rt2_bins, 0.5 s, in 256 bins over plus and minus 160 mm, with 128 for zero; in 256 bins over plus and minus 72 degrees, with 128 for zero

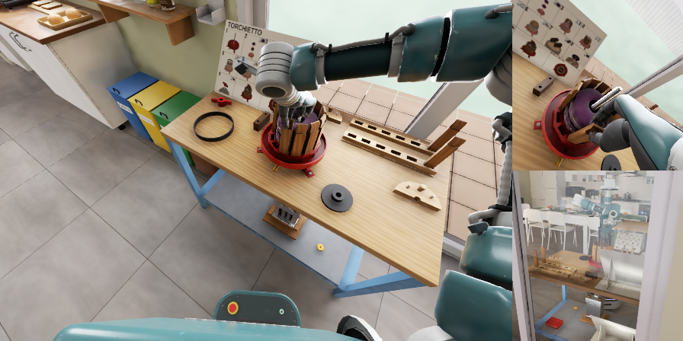R 567 -64 199, 1 -2 -100, 81 -58 2, 5, tips 15 36 125, 24 55 125, 7 57 125, -10 43 56, -22 42 51. Base. Camera 126 2 574, 58 4 -81, 6 -100 0

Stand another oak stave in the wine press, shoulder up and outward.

0 128 127 121 129 129 128 255 128 128 128 128 128 128 128 128 128 128 128 128 128 128 128 128 128 128
